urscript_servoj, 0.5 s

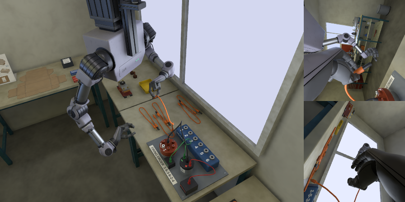R joints -34 10 76 118 -95 146, 83 -77 944, 73 68 4, -65 68 34, 29, tips 15 25 124, 22 69 125, 5 69 125, -11 40 66, -27 37 60. L joints -46 38 126 -83 69 34, 149 122 1129, 41 -62 -67, 66 71 -26, 9, tips 15 -35 125, 22 -60 126, 5 -57 126, -12 -43 56, -28 -40 51. Torso joints 759. Base. Camera 752 -780 1983, -44 63 -64, 84 53 -6
servoj([-0.6011, 0.1803, 1.3259, 2.0510, -1.6633, 2.5472]) # right
rq_move(177) # right
set_thumb([0.015, 0.025, 0.124]) # right
set_index([0.022, 0.069, 0.125]) # right
set_middle([0.005, 0.069, 0.125]) # right
set_ring([-0.011, 0.040, 0.066]) # right
set_little([-0.027, 0.037, 0.060]) # right
servoj([-0.7977, 0.6551, 2.2038, -1.4402, 1.2002, 0.5889]) # left
rq_move(231) # left
set_thumb([0.015, -0.035, 0.125]) # left
set_index([0.022, -0.060, 0.126]) # left
set_middle([0.005, -0.057, 0.126]) # left
set_ring([-0.012, -0.043, 0.056]) # left
set_little([-0.028, -0.040, 0.051]) # left
set_torso([0.759])
set_base([0.000, 0.000, 0.0000])

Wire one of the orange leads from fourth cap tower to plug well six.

servoj([-0.5900, 0.1716, 1.3217, 2.0430, -1.6666, 2.5362]) # right
set_thumb([0.015, 0.024, 0.124]) # right
set_index([0.023, 0.068, 0.125]) # right
set_ring([-0.012, 0.040, 0.065]) # right
set_little([-0.027, 0.038, 0.059]) # right
servoj([-0.6916, 0.5441, 2.2296, -1.5205, 1.5333, 0.4167]) # left
rq_move(255) # left
set_thumb([0.018, -0.063, 0.114]) # left
set_index([0.021, -0.045, 0.121]) # left
set_middle([0.005, -0.044, 0.120]) # left
set_ring([-0.012, -0.042, 0.056]) # left
set_little([-0.028, -0.041, 0.050]) # left
set_base([0.000, 0.000, 0.0001])
